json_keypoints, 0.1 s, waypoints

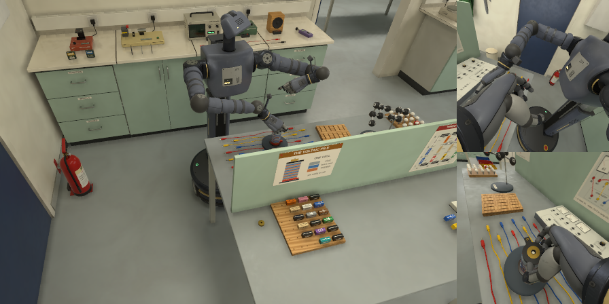R 456 161 120, -26 35 -90, 81 59 0, 31, tips 16 16 108, 16 78 108, 7 45 64, -10 42 57, -22 42 52. L 302 249 299, -71 -34 -62, -43 90 0, 38, tips 15 -10 124, 15 -83 126, 6 -44 74, -10 -41 66, -21 -39 60. Base. Camera 1599 -610 1238, -66 27 -70, 35 94 3
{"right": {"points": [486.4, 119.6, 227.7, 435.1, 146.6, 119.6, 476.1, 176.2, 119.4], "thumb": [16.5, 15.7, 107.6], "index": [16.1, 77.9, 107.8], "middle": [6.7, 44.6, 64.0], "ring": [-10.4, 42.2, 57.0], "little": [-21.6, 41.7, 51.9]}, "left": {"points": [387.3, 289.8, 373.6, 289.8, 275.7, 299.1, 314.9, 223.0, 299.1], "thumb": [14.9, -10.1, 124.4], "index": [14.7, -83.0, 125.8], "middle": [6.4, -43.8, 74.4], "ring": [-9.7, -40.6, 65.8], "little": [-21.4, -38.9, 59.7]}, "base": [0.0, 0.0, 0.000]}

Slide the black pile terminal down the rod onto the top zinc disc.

{"right": {"points": [486.3, 119.7, 212.8, 441.0, 151.1, 104.7, 470.0, 172.0, 104.6], "thumb": [15.8, 18.6, 107.5], "index": [16.7, 74.3, 106.9], "ring": [-10.6, 42.4, 56.7], "little": [-20.7, 40.7, 52.8]}, "left": {"points": [386.1, 290.2, 373.5, 289.0, 275.0, 298.5, 315.2, 221.8, 298.9], "thumb": [15.0, -10.0, 124.4], "index": [14.7, -82.8, 125.8], "middle": [6.4, -43.8, 73.6], "ring": [-9.8, -40.6, 64.9], "little": [-21.0, -39.4, 59.4]}, "base": [-0.2, 0.0, 0.000]}
